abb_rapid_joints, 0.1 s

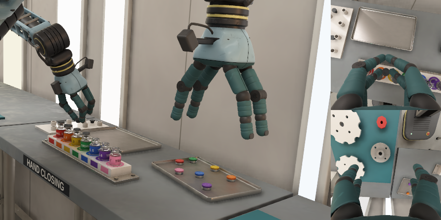R joints 50 115 -46 114 107 -90 -85, 315 -495 214, 0 0 -100, 0 100 0, 112, tips 19 -66 131, 19 66 131, -19 66 131, -19 -66 131. L joints 99 31 -108 120 -119 79 10, 461 72 104, 47 5 -88, 9 -100 -1, 0, tips 19 5 131, 19 -8 131, -19 -15 131, -19 15 131. Torso joints 711. Base. Camera -165 -859 332, 70 69 -18, 71 -70 7
T_ROB_R: MoveAbsJ [50.1,114.9,-45.8,113.6,107.1,-90.0,-85.1], vmax, fine, tool0;
T_ROB_R: g_MoveTo 111.7;
T_ROB_R: Set_thumb [18.6,-65.8,131.2];
T_ROB_R: Set_index [18.6,65.7,131.2];
T_ROB_R: Set_middle [-18.6,65.7,131.2];
T_ROB_R: Set_ring [-18.6,-65.7,131.2];
T_ROB_L: MoveAbsJ [98.7,31.1,-107.9,120.4,-119.3,78.5,10.1], vmax, fine, tool0;
T_ROB_L: g_MoveTo 0.0;
T_ROB_L: Set_thumb [18.6,5.3,130.7];
T_ROB_L: Set_index [18.6,-7.5,130.6];
T_ROB_L: Set_middle [-18.6,-15.2,131.1];
T_ROB_L: Set_ring [-18.6,15.2,131.3];
Set_torso [711.2];
Set_base [0.0,0.0,0.0];

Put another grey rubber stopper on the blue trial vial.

T_ROB_R: MoveAbsJ [50.1,114.9,-45.8,113.6,107.2,-90.0,-85.1], vmax, fine, tool0;
T_ROB_L: MoveAbsJ [97.3,19.7,-105.4,116.6,-119.2,78.8,10.3], vmax, fine, tool0;
T_ROB_L: Set_thumb [18.6,2.3,129.7];
T_ROB_L: Set_index [18.6,-3.5,128.8];
T_ROB_L: Set_middle [-18.6,-9.3,129.1];
T_ROB_L: Set_ring [-18.6,9.1,129.2];
Set_base [-0.2,0.2,0.0];
